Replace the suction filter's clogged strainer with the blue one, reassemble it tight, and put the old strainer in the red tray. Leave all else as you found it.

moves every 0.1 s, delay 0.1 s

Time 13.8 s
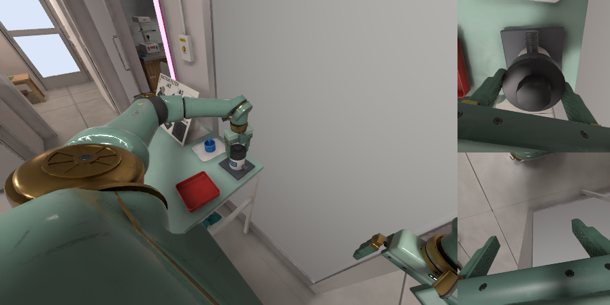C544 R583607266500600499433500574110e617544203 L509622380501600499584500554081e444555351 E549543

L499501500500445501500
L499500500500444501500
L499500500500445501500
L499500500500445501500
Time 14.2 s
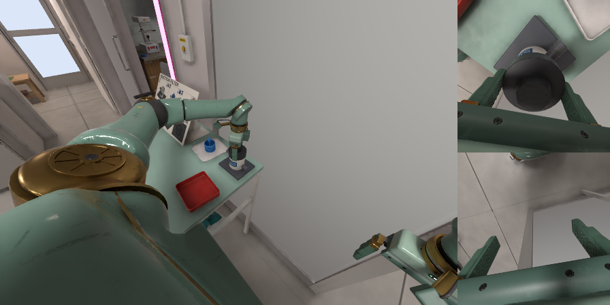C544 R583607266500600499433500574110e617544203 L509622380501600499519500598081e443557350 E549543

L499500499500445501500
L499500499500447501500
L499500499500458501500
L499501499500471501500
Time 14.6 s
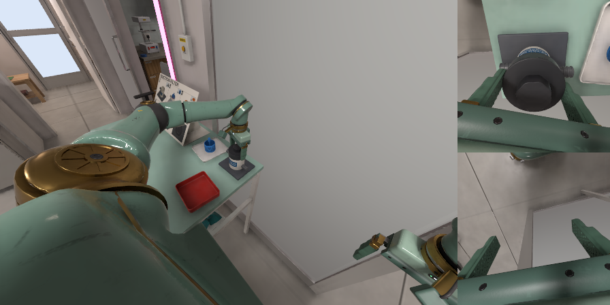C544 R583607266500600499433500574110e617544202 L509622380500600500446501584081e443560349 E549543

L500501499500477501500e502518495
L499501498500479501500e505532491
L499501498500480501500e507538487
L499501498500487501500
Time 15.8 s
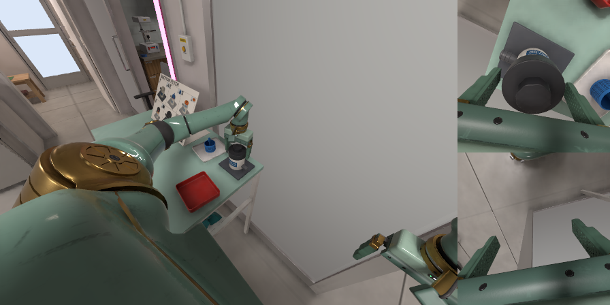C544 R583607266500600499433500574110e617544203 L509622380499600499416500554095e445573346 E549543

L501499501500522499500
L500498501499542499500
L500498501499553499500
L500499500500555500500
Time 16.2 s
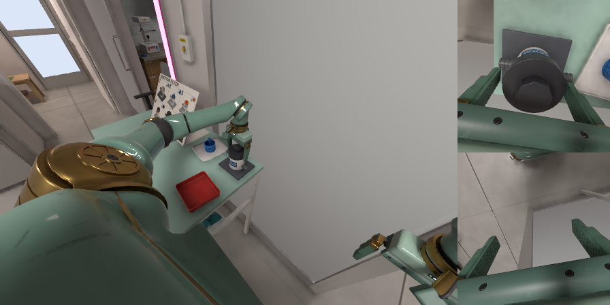C544 R583607266500600499433500574110e617544203 L509622380500600499444501583095e445571346 E549543

L500499500500556500500
L500499500499555499500
L499499500499555499500
L500499499500555499500
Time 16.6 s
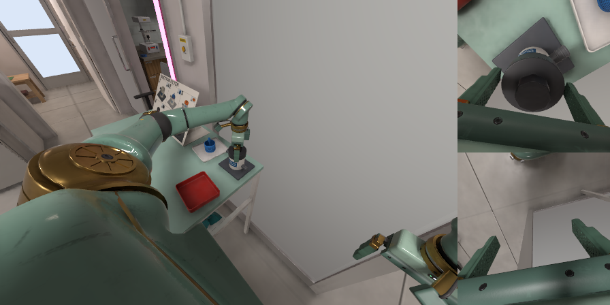C544 R583607266500600499433500574110e617544203 L509622380500600499521501598095e444566348 E549543

L500499499500555500500
L500499500500555500500
L500499500499555500500
L500499500499555499500
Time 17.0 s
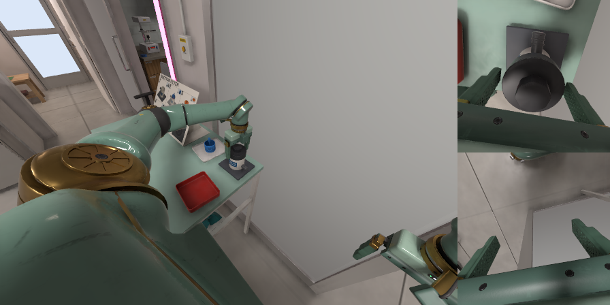C544 R583607266500600499433500574110e617544203 L509622380499600499585501553095e444563349 E549543

L499499500500555499500
L499500499500555499500
L500500499500555500500
L500499500500555500500
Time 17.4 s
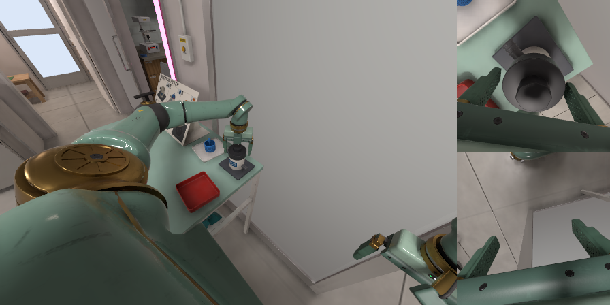C544 R583607266500600499433500574110e617544203 L509622380500600499597500476095e444560350 E549543

L500499500499555500500
L500499500499555499500
L500499499499555499500
L500499500500555499500
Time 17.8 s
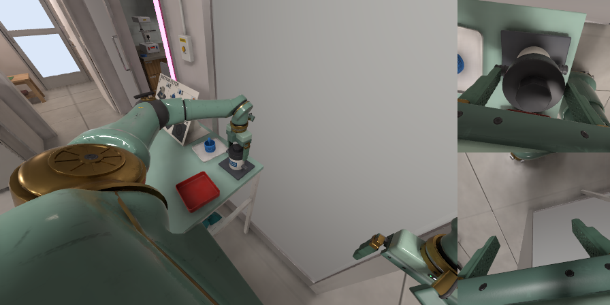C544 R583607266500600499433500574110e617544203 L509622380500600499550499414095e444557350 E549543

L500499500500555500500
L499500499500555500500
L500499499499555500500
L499499500499555500500
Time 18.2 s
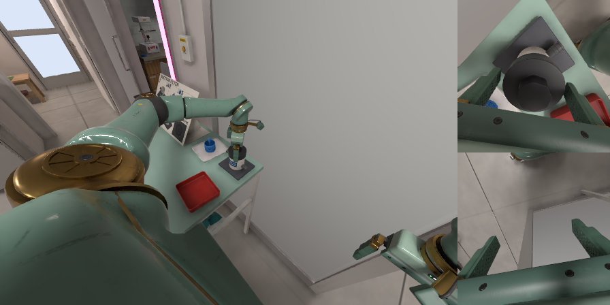C544 R583607266500600499433500574110e617544203 L509622380500600499473499404095e444555351 E549543

L500499500500556499500
L500500500500555499500
L500500499500555500500
L500499499499555500500
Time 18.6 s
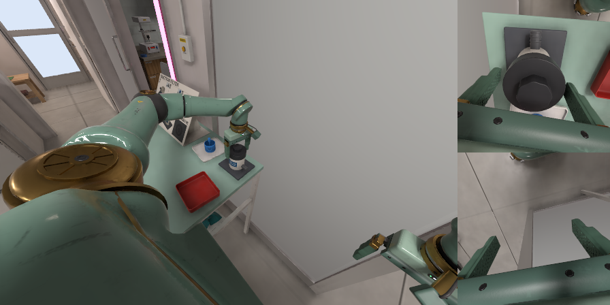C544 R583607266500600499433500574110e617544203 L509622380500600499412500452095e444553351 E549543

L500499500499555500500
L499500500500552500500
L499500500500539500500
L500499500500523500500
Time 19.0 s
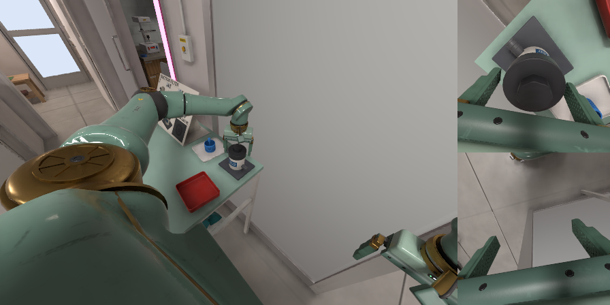C544 R583607266500600499433500574110e617544203 L509622380500600499404500526095e444551351 E549543

L500499499500515500500
L500499499500513500500
L499499500500513500500
L500500500500513500500
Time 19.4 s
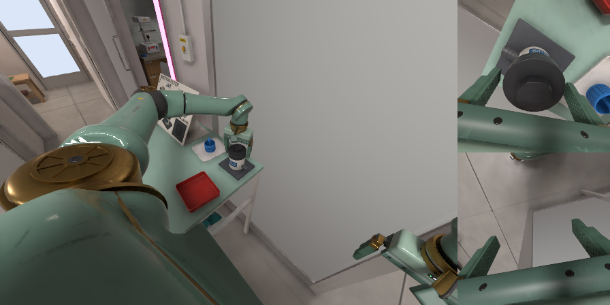C544 R583607266500600499433500574110e617544203 L509622380500600499412500548095e444551351 E549543

L501500499500513500500
L501499499500513500500e506483503
L499499500500509500500e505478503
L499498501
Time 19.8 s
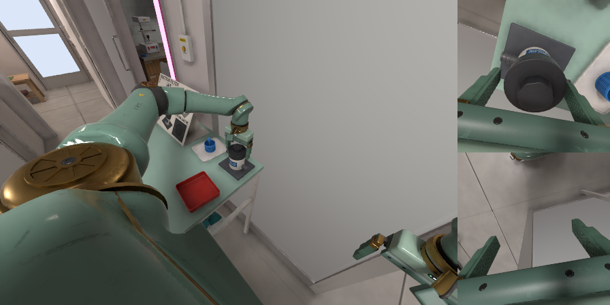C544 R583607266500600499433500574110e617544202 L509622379500600499423500564095e445548352 E549543

hold
hold
L500499500500500500460
L500499500500500500460
L500499499500500500460
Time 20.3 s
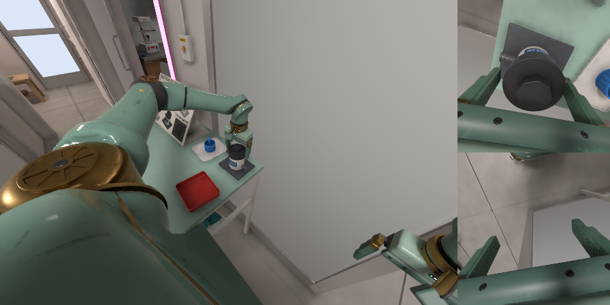C544 R583607266500600499433500574110e617544202 L509622380499600499424500565088e446544352 E549543

L500500499500500500490
L500500499500498500490
L500500500500482500490
L500500500500461500500
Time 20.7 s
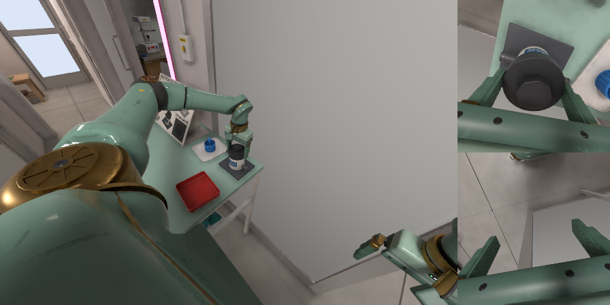C544 R583607266500600499433500574110e617544202 L509622380499600499421500562081e446545352 E549543

L500500500500448500500
L499500500500445500500
L499500500501445500500
L500500500501445500500
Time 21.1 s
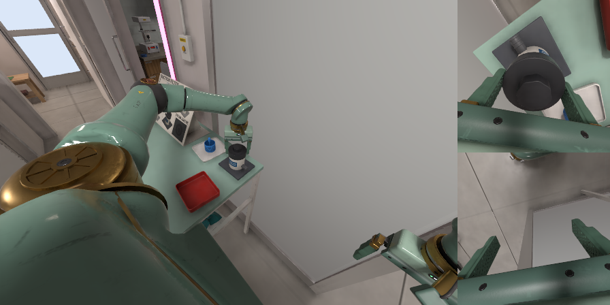C544 R583607266500600499433500574110e617544203 L509622380500600499400500493081e445546352 E549543

L500500500500445500500
L500500500500445500500
L500500500500445501500
L500500500500445501500
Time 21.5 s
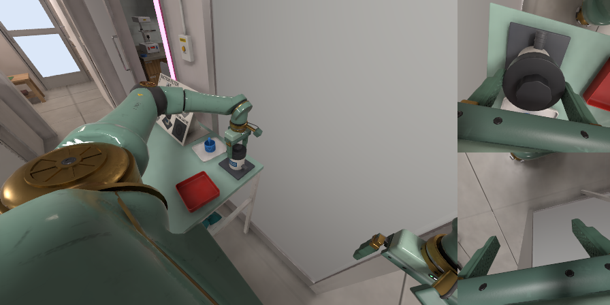C544 R583607266500600499433500574110e617544203 L509622380500600499435499424081e445548352 E549543

L500500500500445501500e501501500
L500500500500444501500
L500500500500444501500
L500500500500445501500
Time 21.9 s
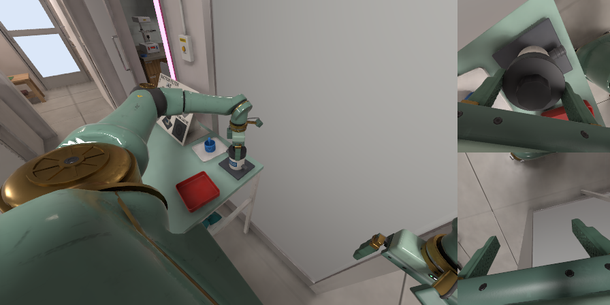C544 R583607266500600499433500574110e617544203 L509622380500600499510499400081e444549352 E549543

L500500500500445501500
L500500501500445501500
L501500501501445501500
L501500501501445501500
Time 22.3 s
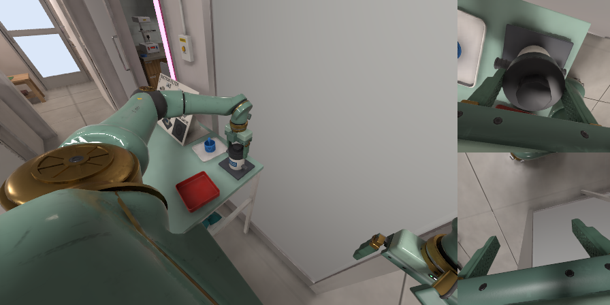C544 R583607266500600499433500574110e617544203 L509621380500600499578499437081e444551352 E549543

L501500501501445501500
L500500501501445501500
L500500501501445501500
L500500501501445502500
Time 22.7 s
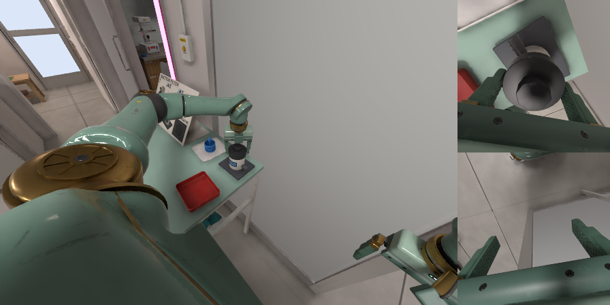C544 R583607266500600499433500574110e617544203 L509621380501600499599499512081e444553351 E549543

L500500501500445502500e502501500
L501500501500445502500
L500500501500445502500
L500500501500445501500
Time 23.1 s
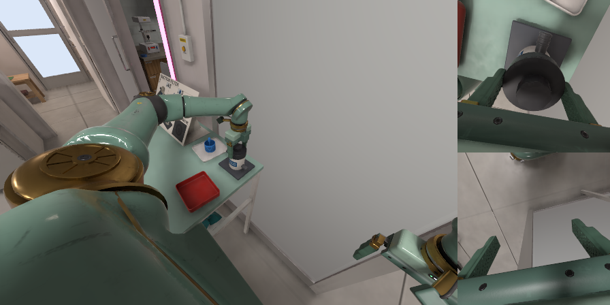C544 R583607266500600499433500574110e617544203 L509621380500600499561500580081e444554351 E549543

L500500501500445501500
L500500501500445501500
L500499501499445501500
L500499501499446500500
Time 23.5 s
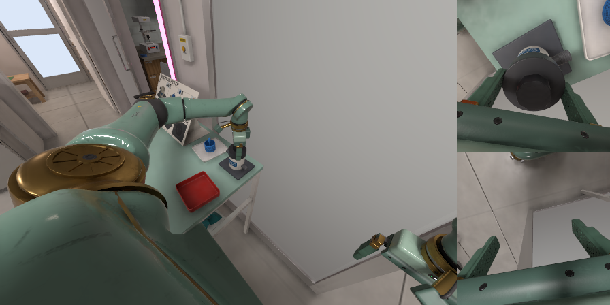C544 R583607266500600499433500574110e617544203 L509621380500600500485500599081e444556350 E549543

L500499501500456500500
L501500501500470500500
L501500501500479500500e502507499
L501500501500481500500e503523494
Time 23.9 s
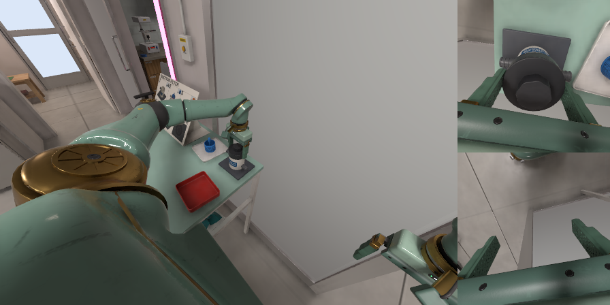C544 R583607266500600499433500574110e617544203 L509621380500600499435500576081e444558350 E549543

L501500500500481500500e505536490
L500500500500483500500e506534489
L500498500500489500500
L500495500
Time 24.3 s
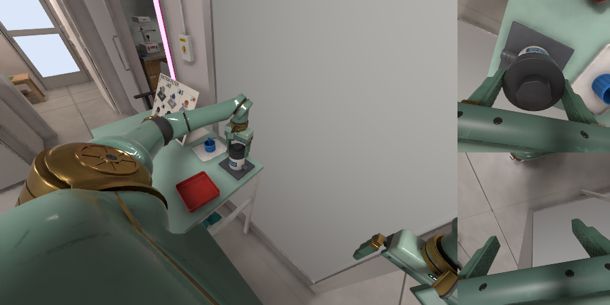C544 R583607266500600499433500574110e617544203 L509621380500600499418501557081e445570347 E549543

L500491500
L500489500
L500487500
L500487499
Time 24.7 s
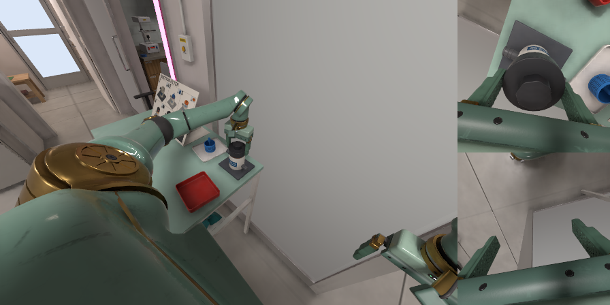C544 R583607266500600499433500574110e617544202 L509617380500600499417501555081e445570347 E549543

L500492499
hold
hold
L492499499500506500500
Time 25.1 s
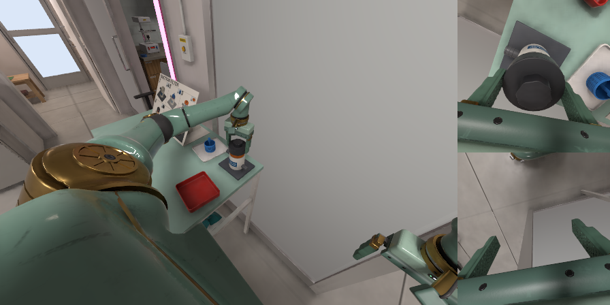C544 R583607266500600499433500574110e617544203 L509615380500600499417501555081e445568347 E549543

L481499499500512500500
L468499499500515500500
L457500498500515500500
L449500498500515500500
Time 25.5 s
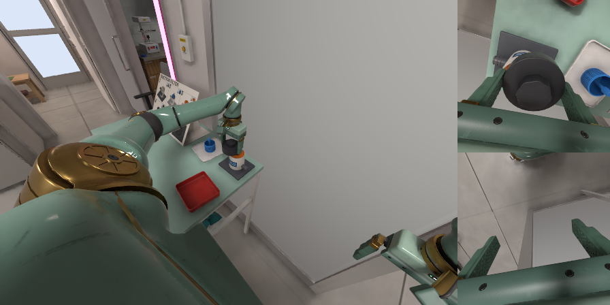C544 R583607266500600499433500574110e617544202 L500615380500600499427500569081e438566346 E549543

L446500498499515500500
L444499498499515500500
L445499498500515500500
L446501498500515500500
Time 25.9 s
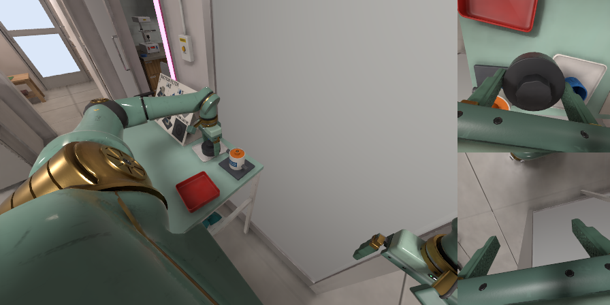C544 R583607266500600499433500574110e617544202 L478616379500600499444501583081e419554341 E549543

L447506498500515500500
L452515498500514500500
L458524498500514500500
L467534498500515500500
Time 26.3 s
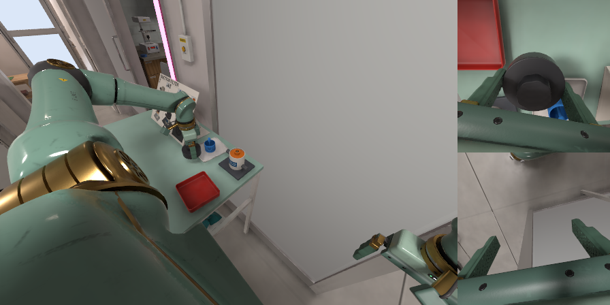C544 R583607266500600499433500574110e617544203 L457621378500600499463501593081e411532336 E549543

L476540499501515500500
L486540499501515500500
L493535499500515501500
L497525499500515501500
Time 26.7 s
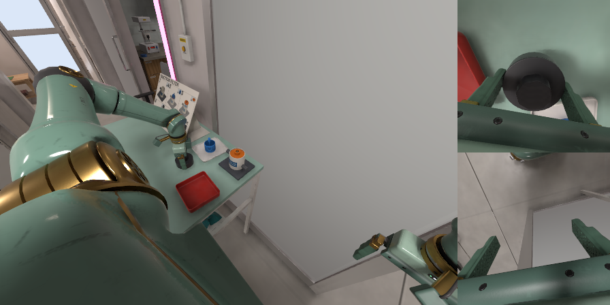C544 R583607266500600499433500574110e617544202 L448637377500600499484501599081e410535336 E549543

L499516500500514500500
L500508500500509500500
hold
hold
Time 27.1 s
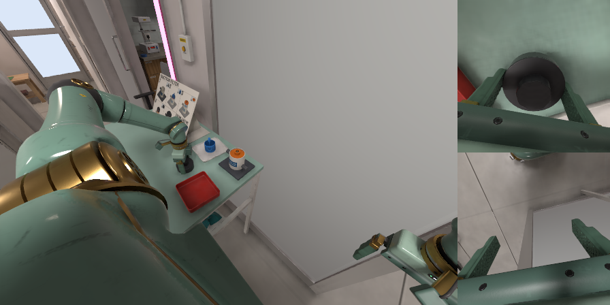C544 R583607266500600499433500574110e617544202 L448643377500600499500501600081e411541337 E549543

hold
L500499499500500500517
hold
hold
hold
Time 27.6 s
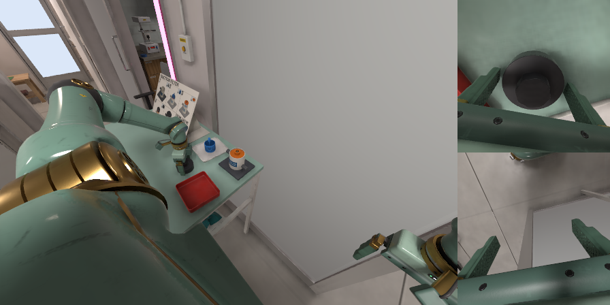C544 R583607266500600499433500574110e617544202 L448643377500600499501501600098e411541337 E549543

L500495500
L500486500
L500474500
L500461500
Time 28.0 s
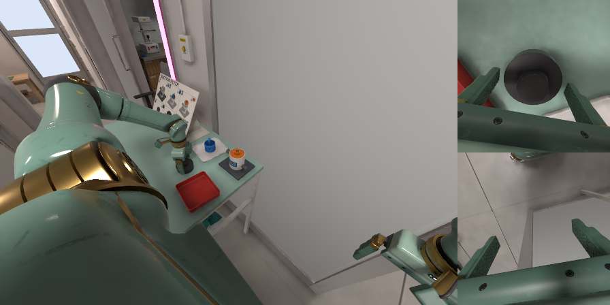C544 R583607266500600499433500574110e617544202 L448639377500600499500501600098e411539336 E549543

L504452500
L510448500
L520454501
L532466501
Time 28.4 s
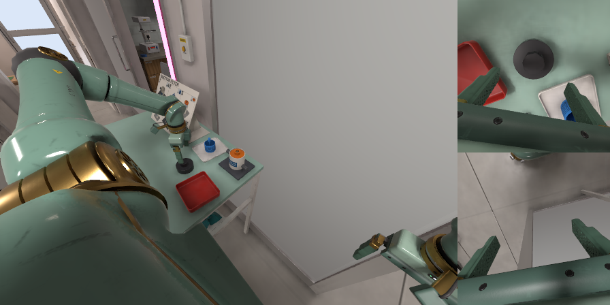C544 R583607266500600499433500574110e617544203 L450620377499600499500501600098e410526334 E549543

L544481501
L553493501
L555501502e514586514
L554504502
